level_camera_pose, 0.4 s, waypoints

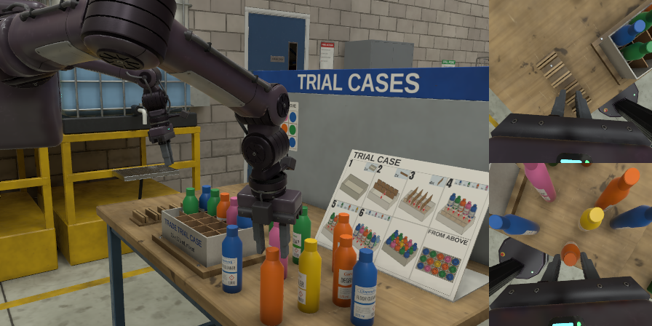R 56 318 783, 9 98 19, 90 0 -43, 38. L -251 272 1422, 20 98 -3, -14 0 -99, 18. Base. Camera 1290, 0 19 98, 100 -1 0
R514580446509598519590500457038 L437568605520598497486500401018 B500500500

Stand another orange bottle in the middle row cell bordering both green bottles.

R514582446509598519590500457038 L437568605521598497486500401018
